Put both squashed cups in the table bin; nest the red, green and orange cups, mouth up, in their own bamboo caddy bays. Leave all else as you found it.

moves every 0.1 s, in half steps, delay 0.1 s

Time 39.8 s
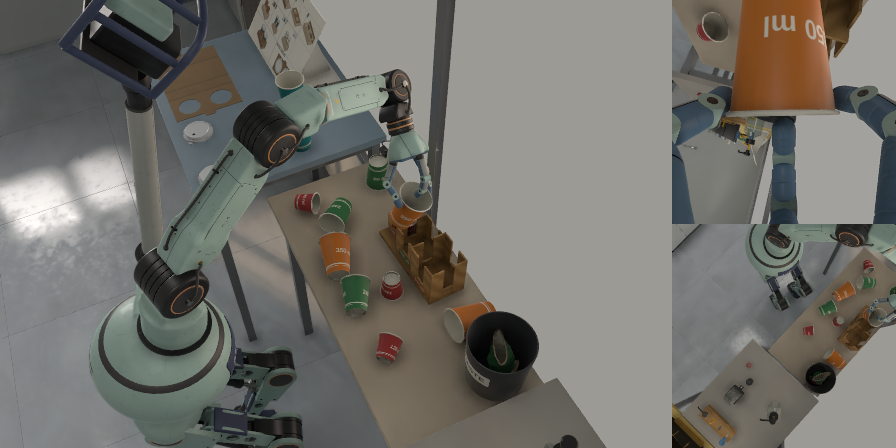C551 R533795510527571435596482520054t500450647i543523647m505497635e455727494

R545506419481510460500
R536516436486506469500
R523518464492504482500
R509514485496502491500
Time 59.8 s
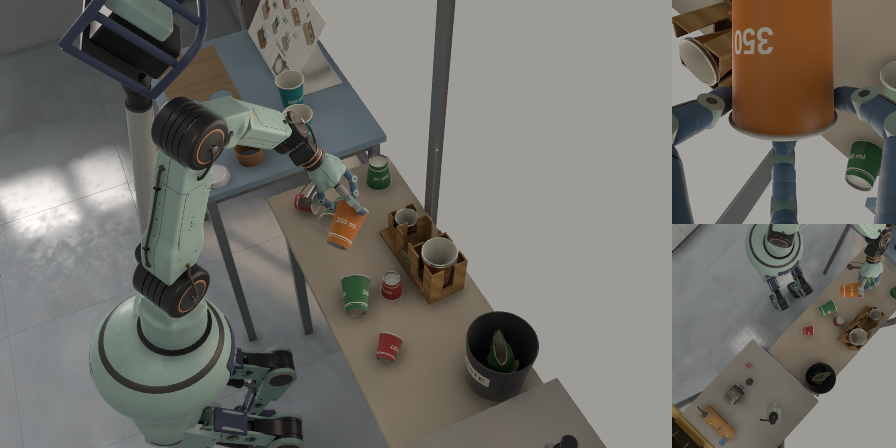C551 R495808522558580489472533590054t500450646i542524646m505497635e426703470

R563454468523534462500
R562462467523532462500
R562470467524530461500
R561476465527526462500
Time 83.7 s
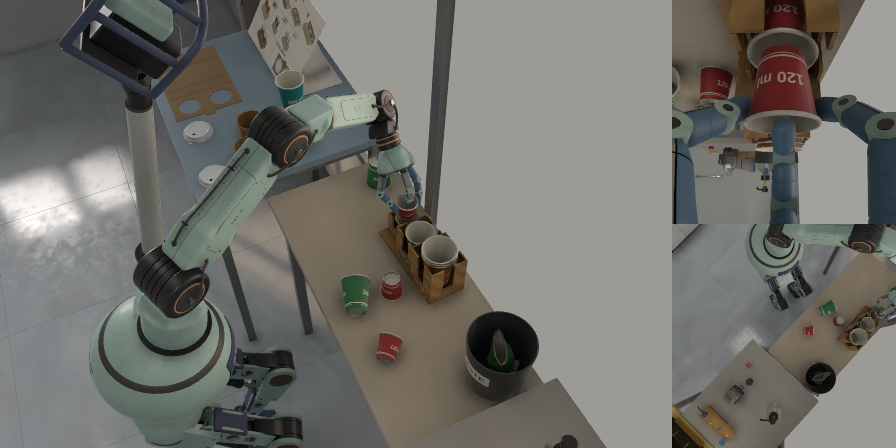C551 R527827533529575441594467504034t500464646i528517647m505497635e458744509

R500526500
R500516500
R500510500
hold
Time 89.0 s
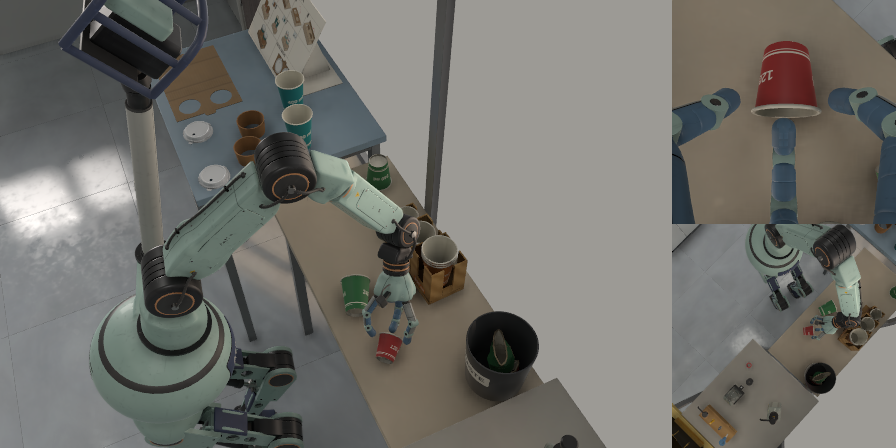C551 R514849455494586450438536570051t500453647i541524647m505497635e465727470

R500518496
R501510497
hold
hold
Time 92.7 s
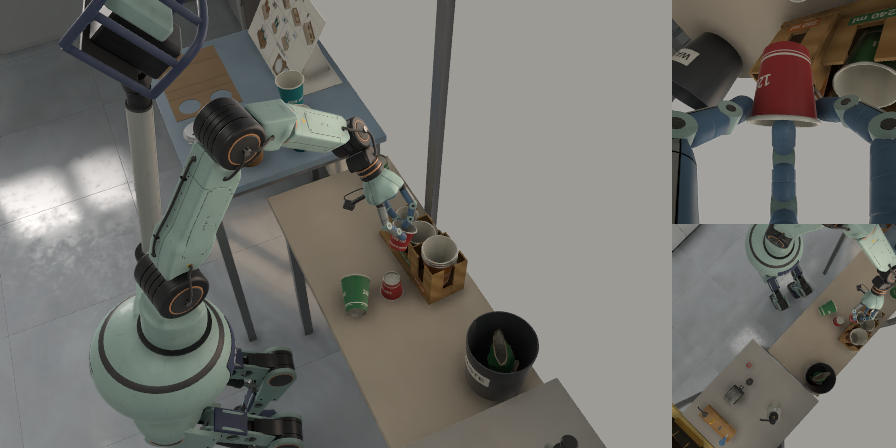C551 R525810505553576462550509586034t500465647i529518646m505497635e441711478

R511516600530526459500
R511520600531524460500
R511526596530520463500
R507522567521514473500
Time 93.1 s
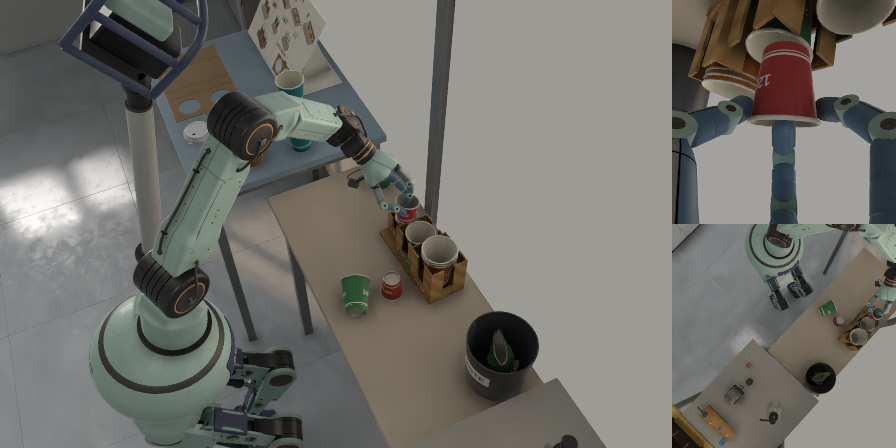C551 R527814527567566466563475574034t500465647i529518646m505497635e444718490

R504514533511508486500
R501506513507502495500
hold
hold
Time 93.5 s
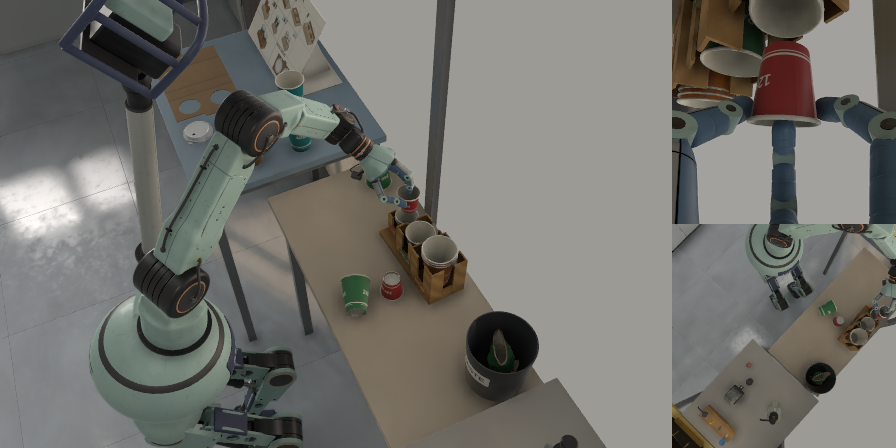C551 R528816534571562468563463568034t500465647i529518646m505497635e446723497

hold
R497514499
R495530502497498499500
R495548502
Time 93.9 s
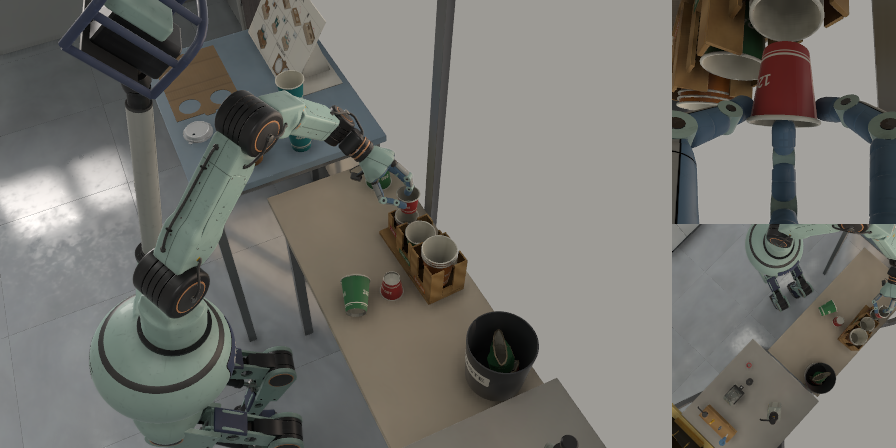C551 R528818534571562468563463568034t500465647i529518646m505497635e446723497

R496558502498496501500
R500554500
R500540500
R500524500
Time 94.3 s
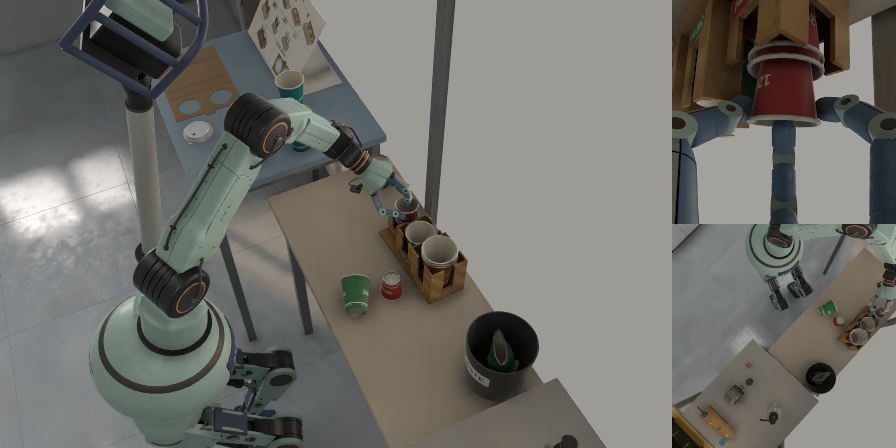C551 R527829534572562468562464570034t500465647i529518646m505497635e449728501

R500514500
hold
hold
hold
Rt500481499i512507500
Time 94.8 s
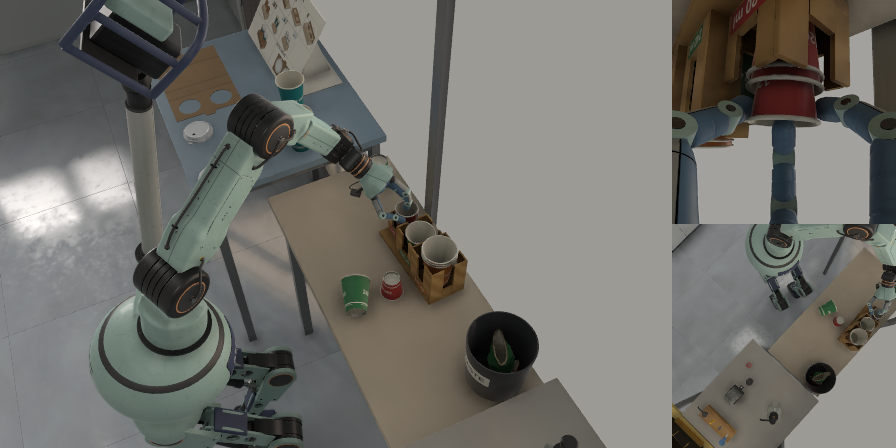C551 R527832534572562469562464570034t500465647i529518646m505497635e450730503

Rt500480499i513507500
Rt500479499i513508500
Rt500495500i508505500
Rt500504500i502501500
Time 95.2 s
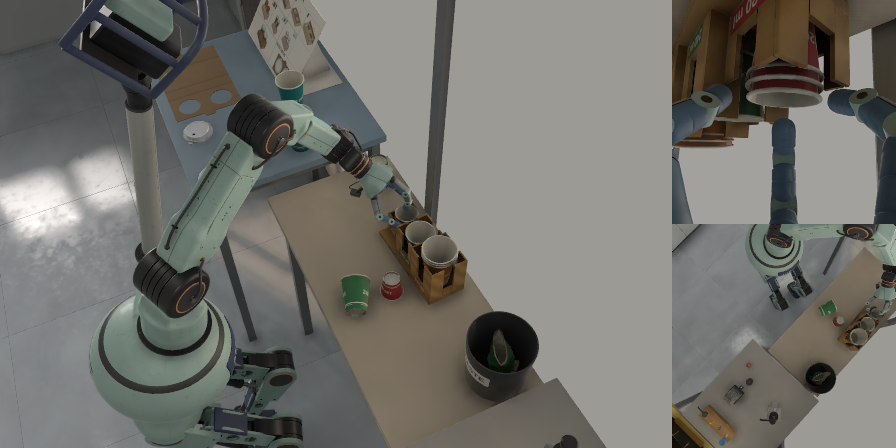C551 R527832534572562469562464570057t500445646i541524646m505497635e450730503

Rt500512500i499499500
Rt500508500
Rt500503500
hold
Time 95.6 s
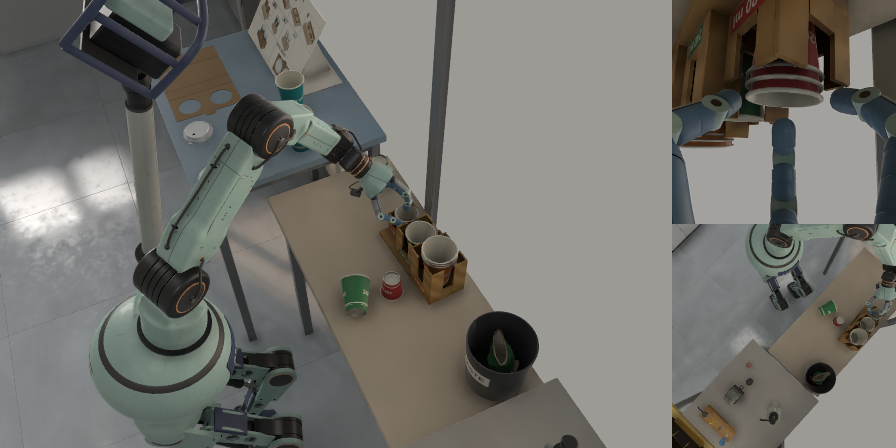C551 R527832534572562469562464570051t500454646i541524646m505497635e450730503

hold
R501490502497496503500
R501478502491490510500
R503464501485484520500
R502454499479478527500
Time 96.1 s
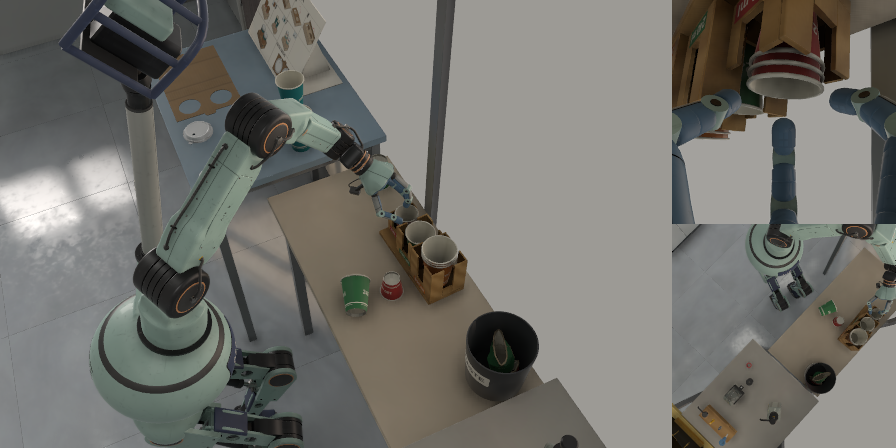C551 R527829534570564469560470574051t500454646i541524646m505497635e450728501

R495452489476472530500
R487458480474470531500
R478472470473470534500
R472486466471468534500
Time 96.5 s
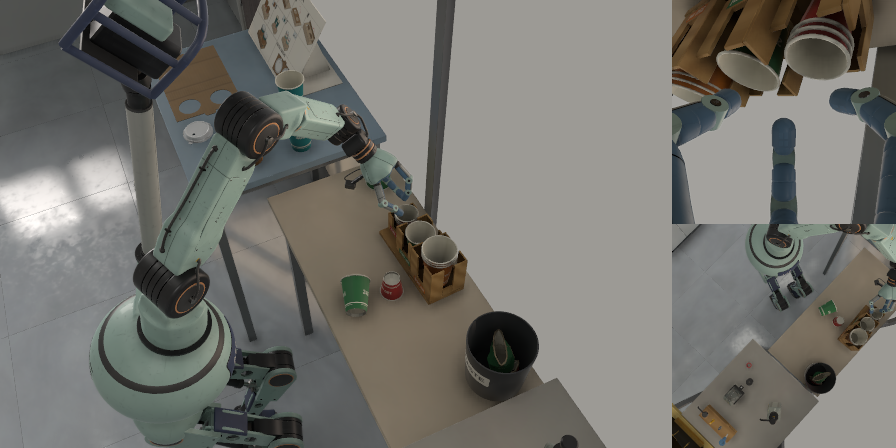C551 R525819532561573470546497589051t500454646i541524646m505497635e447722495

R471498463471468534500
R470506461472468536500
R468510462472468536500
R466514462471468534500
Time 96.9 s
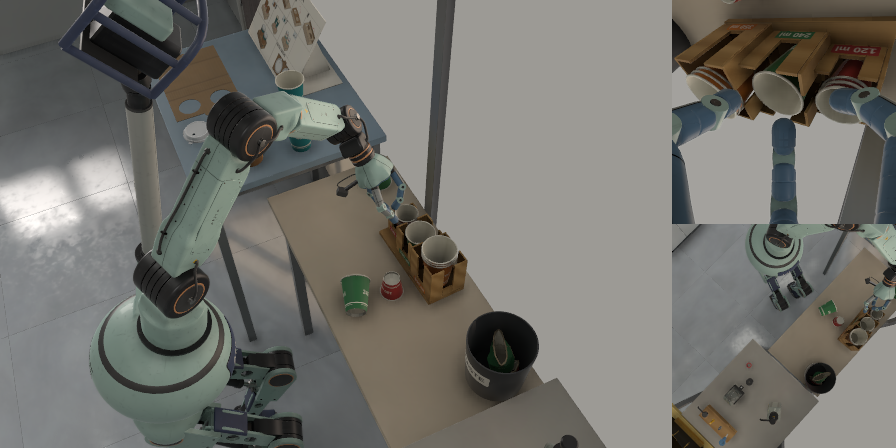C551 R519819523549581467521525594051t500454646i541524646m505497635e445717489

R466518462471468534500
R466520462469468535500
R466520462471468534500
R465522461472470536500
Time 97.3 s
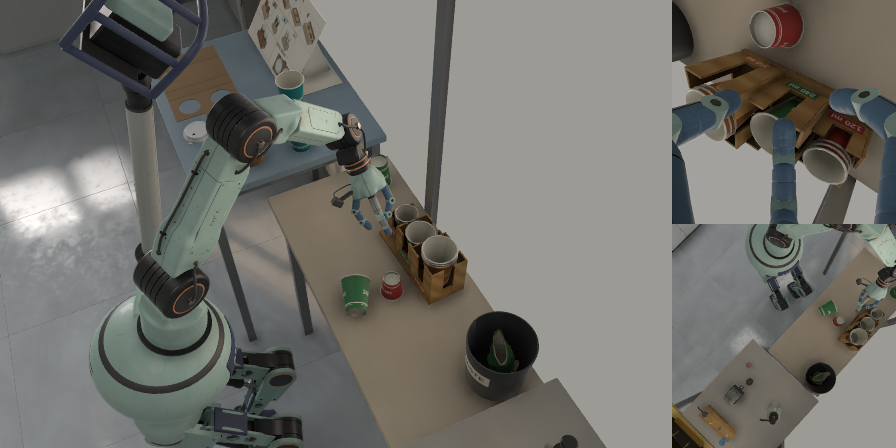C551 R511823515537584460489547588051t500454646i541524646m505497635e445716488

R463526460472470536500
R460526458471468534500
R460528458471468534500
R459528457471468534500
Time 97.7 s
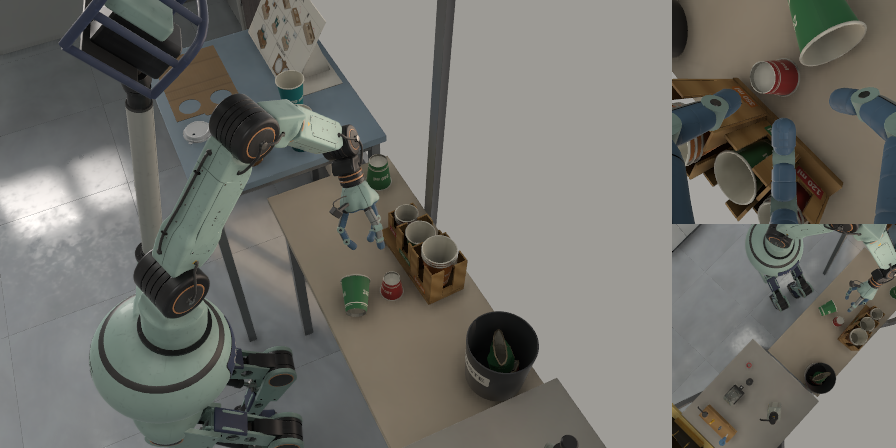C551 R502829505526582449456557570051t500454646i541524646m505497635e446717488

R458530455471470534500
R462530458474472531500
R472524471484480522500
R485514485490490513500
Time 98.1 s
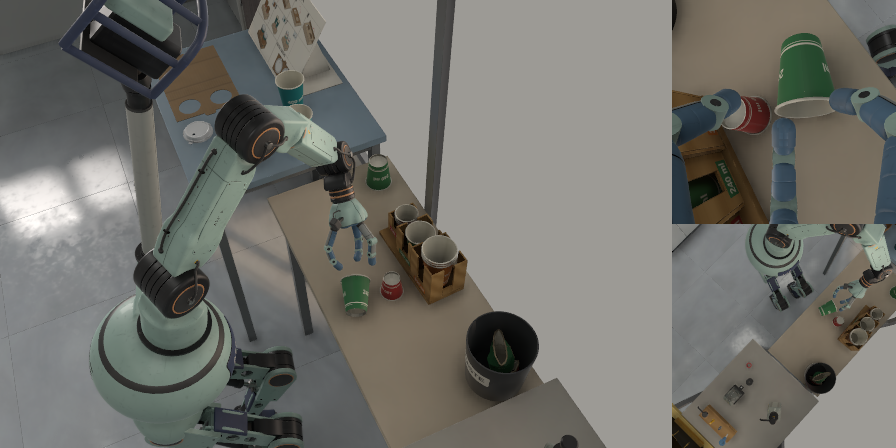C551 R494835496519576438430555546051t500454646i541524646m505497635e448720490

R495506493495496504500
hold
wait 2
Rt500486500i510506500
hold
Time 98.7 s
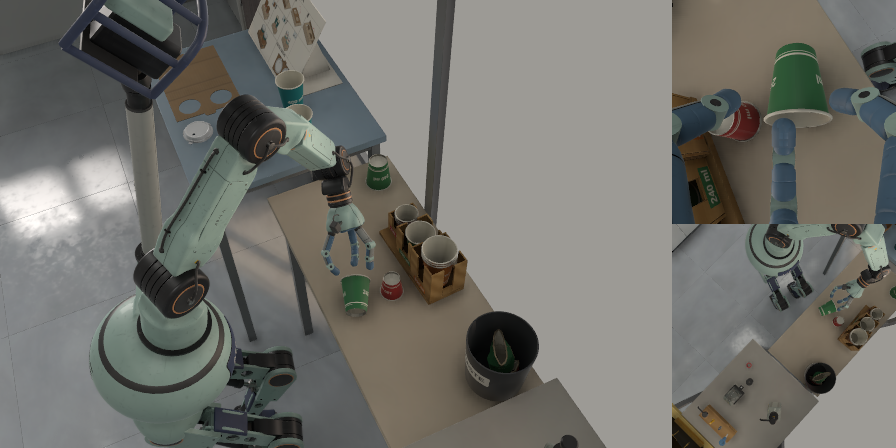C551 R493836495519575437427554542051t500454646i541524646m505497635e448721491

Rt500489500i509505500
Ri504502500
hold
hold
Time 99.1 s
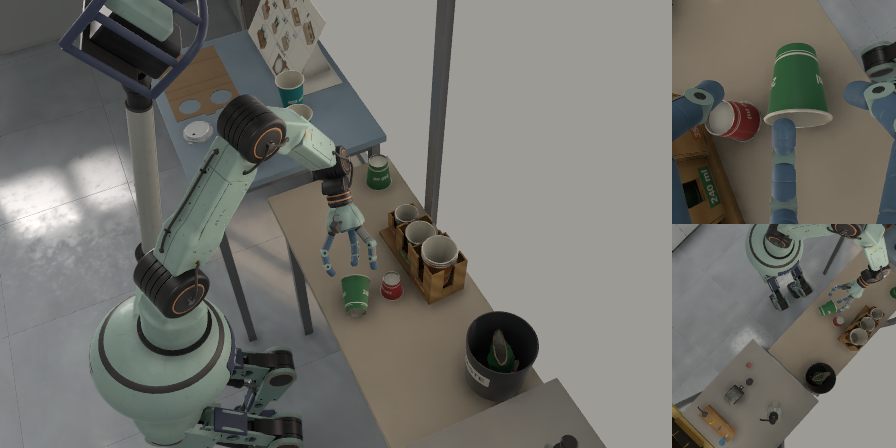C551 R493836495519575437427554542068t500440646i552530646m505497635e448721491

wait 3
R500514500
R502530499
R504550498
R502560499
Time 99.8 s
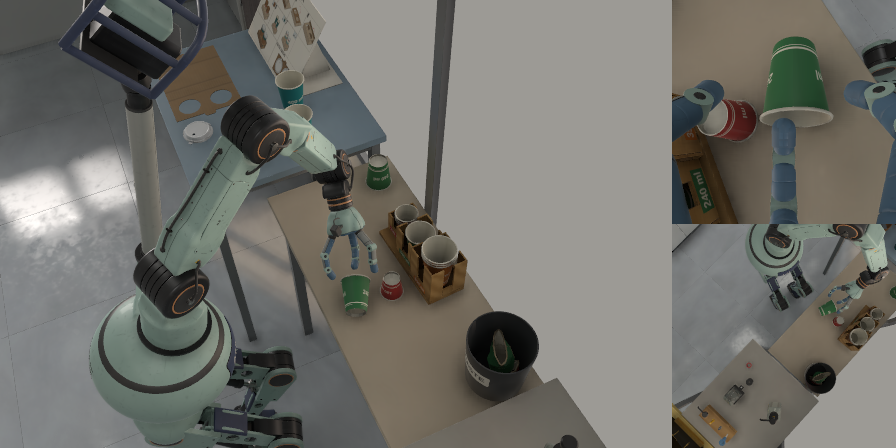C551 R493840494519575437427554542068t500440646i552530646m505497635e450722492

R500554500
R500538500
R500524500
R500514500
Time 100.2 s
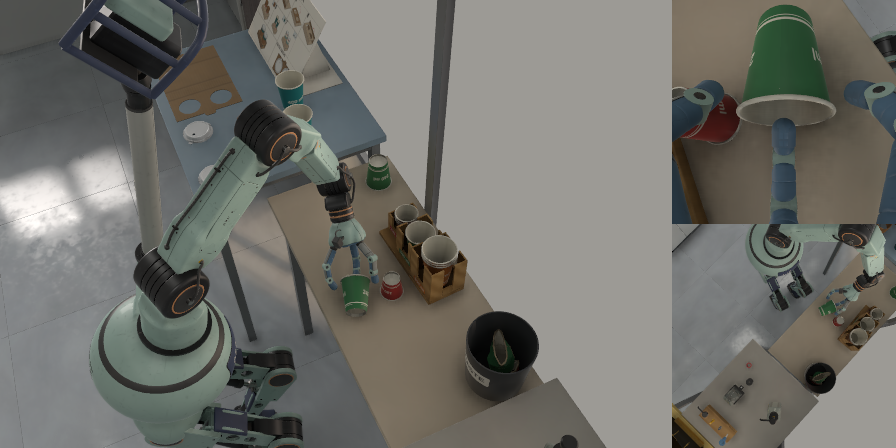C551 R493851494519575437427554542068t500440646i552530646m505497635e455729497

hold
hold
hold
Rt500515500i487492500
hold
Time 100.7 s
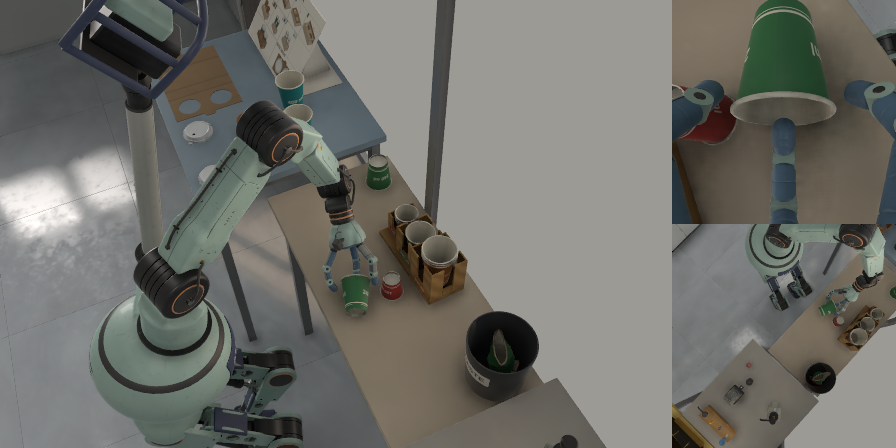C551 R493852494519575437427554542068t500440646i552530646m505497635e455730497

hold
hold
Rt500503500i497498500
Rt500504500i496497500
Rt500505500i494496500
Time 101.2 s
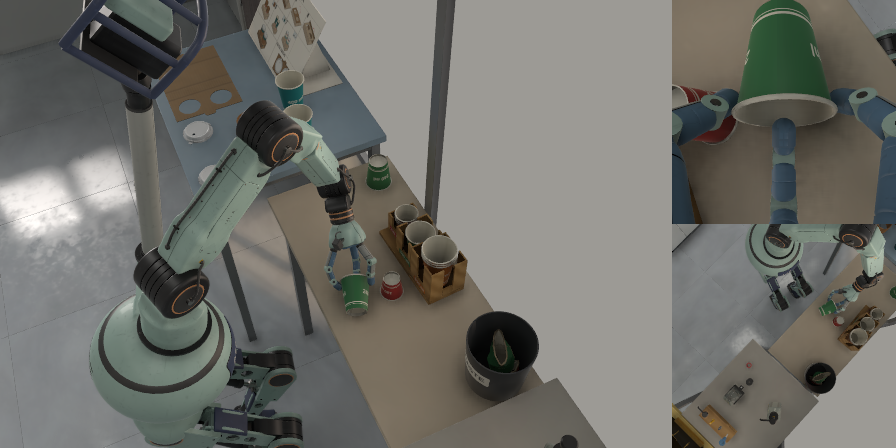C551 R493852494519575437427554542049t500454647i540523646m505497635e455730497

Rt500506499i494496500
Ri493495500
Ri493494500
hold
hold
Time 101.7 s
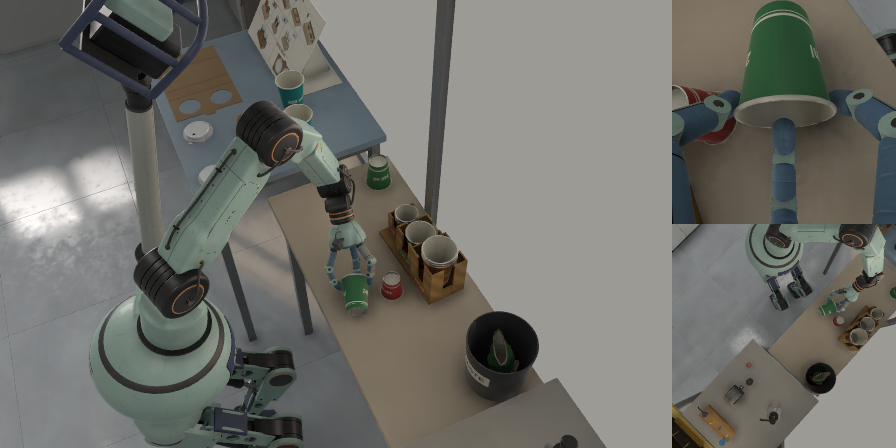C551 R493852494519575437427554542047t500456646i539523647m505497635e455730497

R502484499505506496500
R506464499510512489500
R510440498518522481500
R512420497523530477500
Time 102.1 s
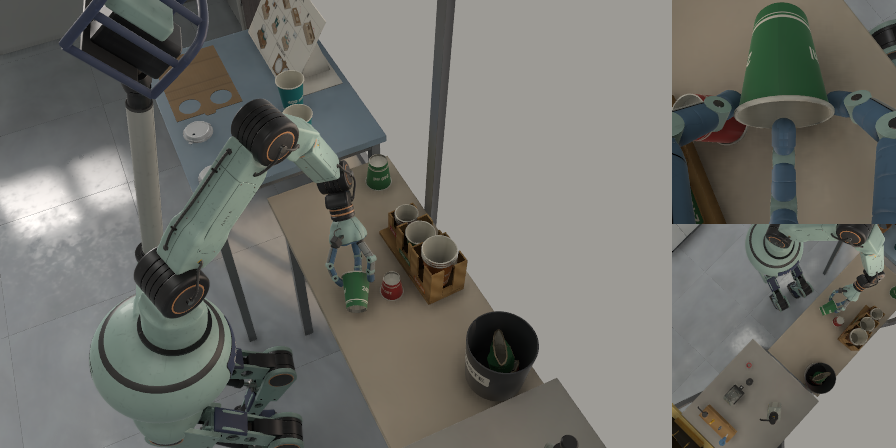C551 R494847494519577440433555549046t500456646i537523647m505497635e453727495

R514410496526534474500
R516410497527536471500
R520416500527534471500
R523418503527534471500
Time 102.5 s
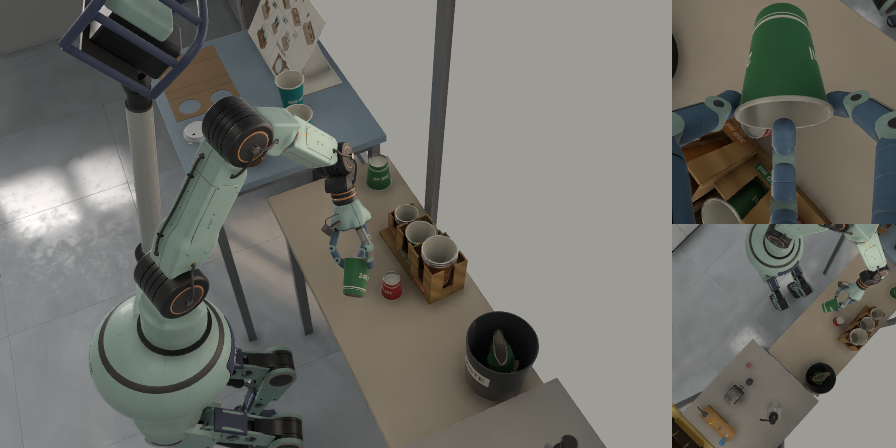C551 R497828494522584451460554574046t500456646i537522647m505497635e444714482

R527424506527534473500
R533428510527534473500
R539436514527534471500
R545446518527534471500
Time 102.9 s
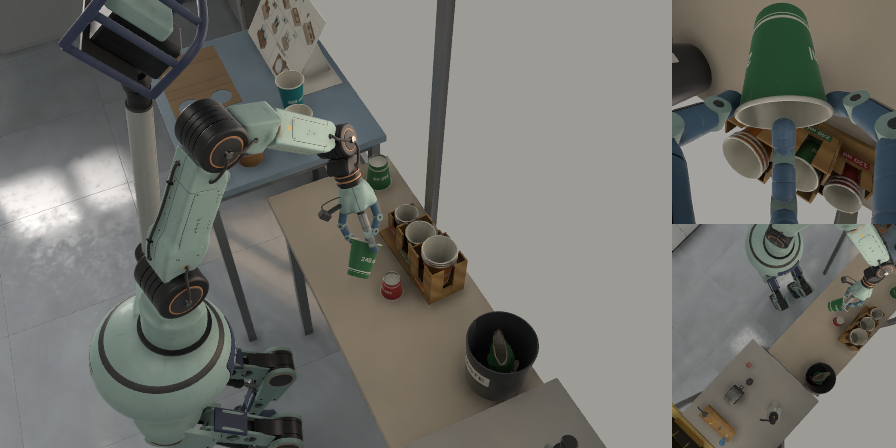C551 R504812496529588463491541591046t500456646i537522647m505497635e434706472

R549456522527534471500
R550466524527534471500
R551474526528534470500
R549482527528534470500
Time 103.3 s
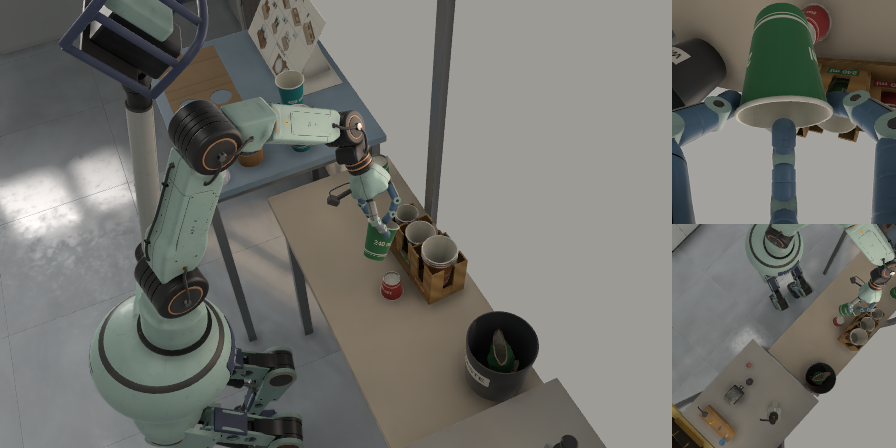C551 R515803502539588472523520595046t500456646i536522647m505497635e432705470

R550490529528534470500
R550494530528534470500
R548500529527534471500
R548506529527534471500
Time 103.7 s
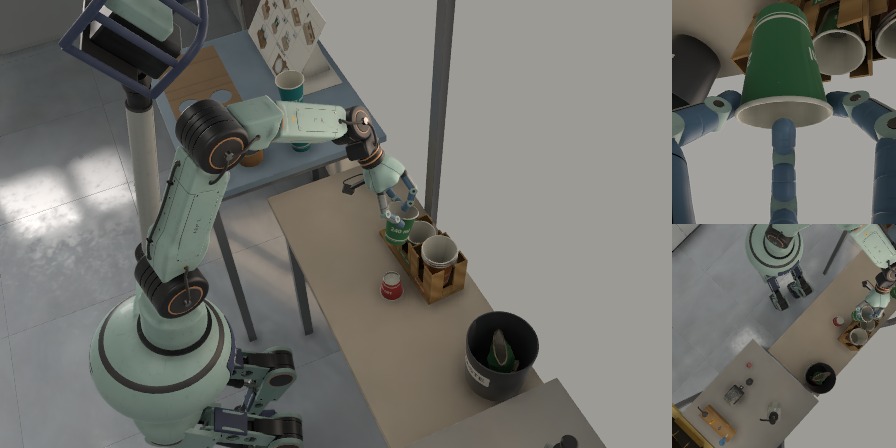C551 R526800508551583478549493587046t500456646i536522647m505497635e435706472

R547514532527532471500
R543516529524528474500
R528514520516520482500
R513510510509510490500
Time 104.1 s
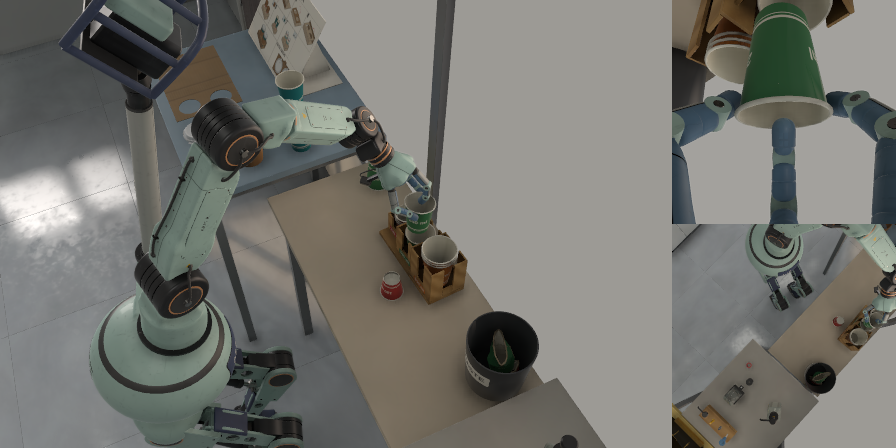C551 R536803514561576480563468571046t500456646i536522647m505497635e440710477

R503506503505504496500
hold
hold
hold
R500512500
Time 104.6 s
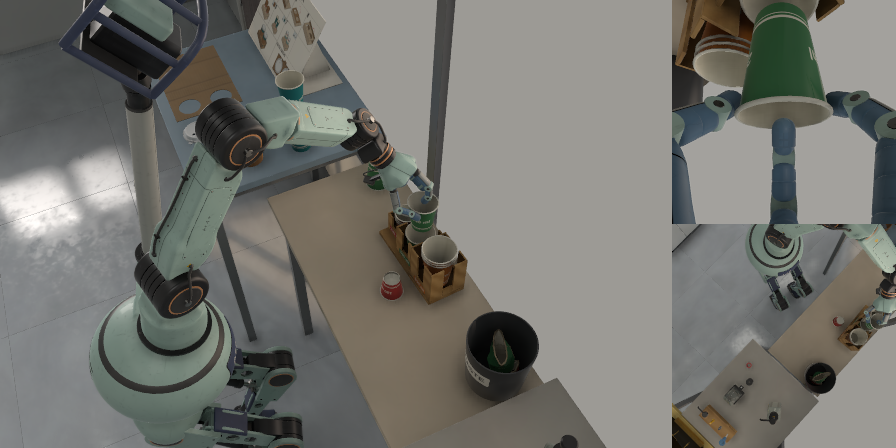C551 R536804515563575480564464568046t500456646i536522647m505497635e442711478

R498526501
R496548502499500498500
R496562502
R498562501
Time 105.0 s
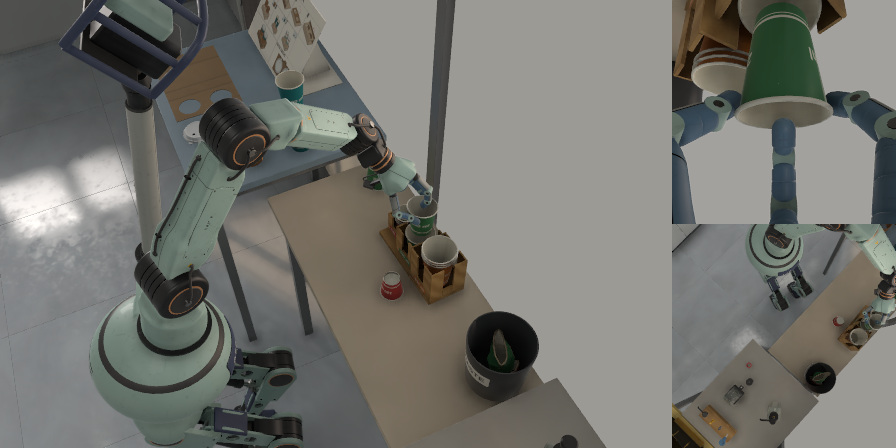C551 R536810515563575480564464568046t500456646i536522647m505497635e444713480

R500554500
R500544500
R500532500500498500500
R500520500
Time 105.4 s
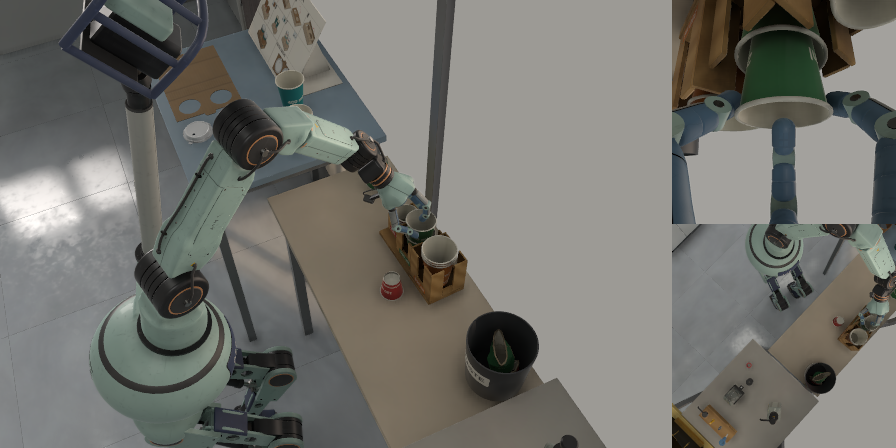C551 R536822515564574480564464568046t500456646i536522647m505497635e448717484

R499512498
hold
hold
hold
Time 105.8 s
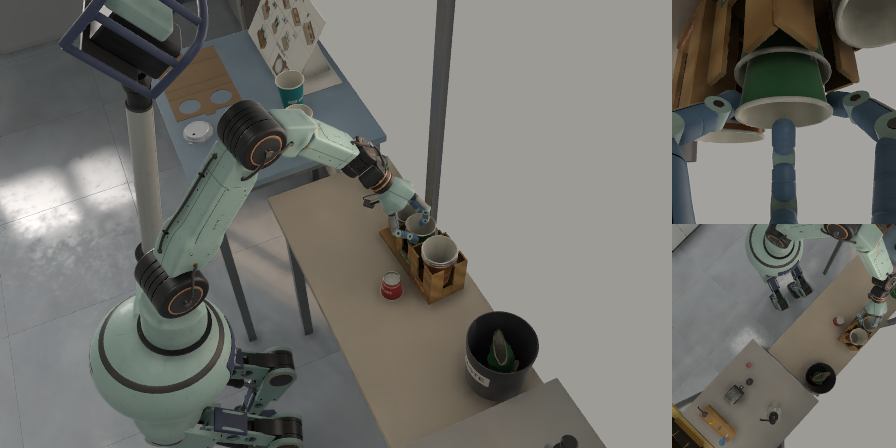C551 R536825515564574480563464568046t500456646i536522647m505497635e449718484

Rt500483499i516509499
Rt500473498i517510500
Rt500473497i517510499
Rt500495500i506503499
Rt500509501i499499499
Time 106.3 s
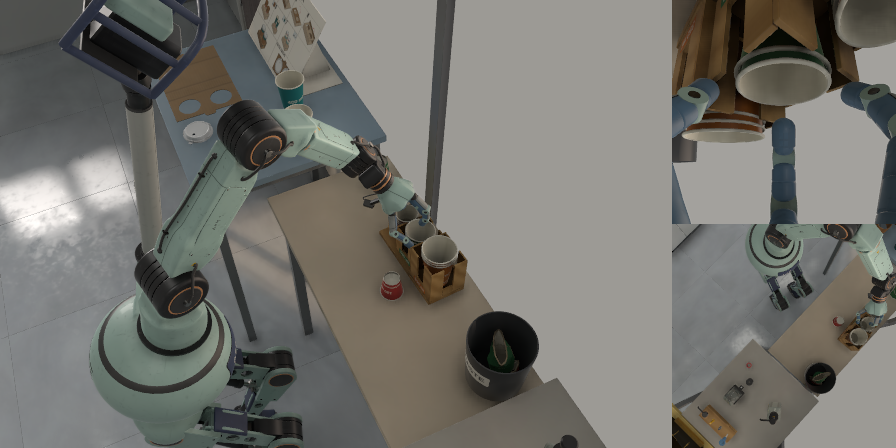C551 R536825515564574480563464568073t500433645i551531647m505497635e449718484

Rt500513502i496497500
hold
hold
hold
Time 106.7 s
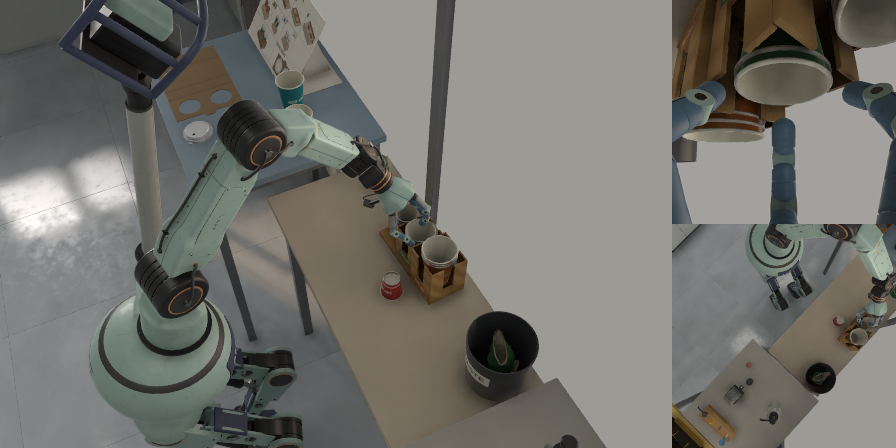C551 R536825515564574480563464568065t500442646i550529647m505497635e449718484

R500482500503496503500i499499500
R499460498509492505500
R493438488515488509500
R486426478518484512500
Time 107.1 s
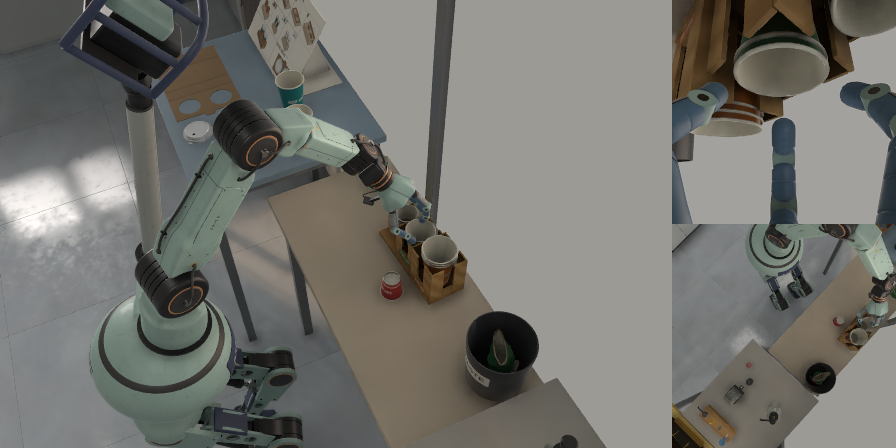C551 R536821515563576484562463569064t500443646i549528647m505497635e447716481

R475436463519482514500
R464456452519482514500
R461480451518484512500
R464496457515486509500
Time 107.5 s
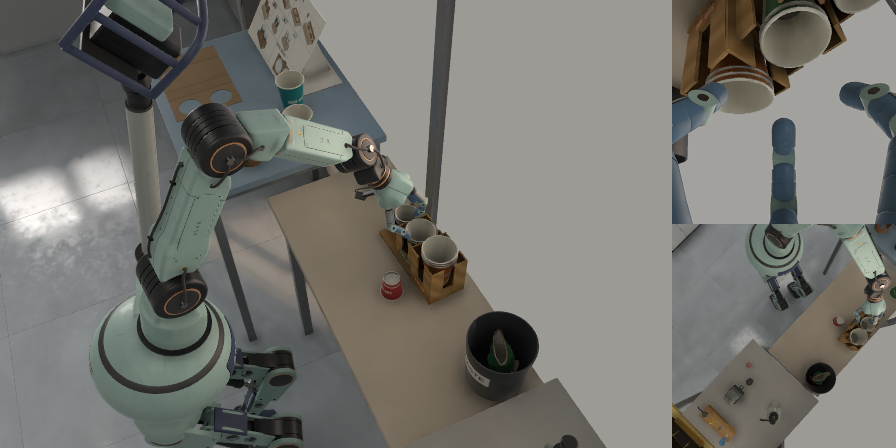C551 R531808509557582503557459571063t500443646i549528647m505497635e435706468

R471506464511488506500
R476510471511490504500
R481512478509492505500
R485512480506494504500
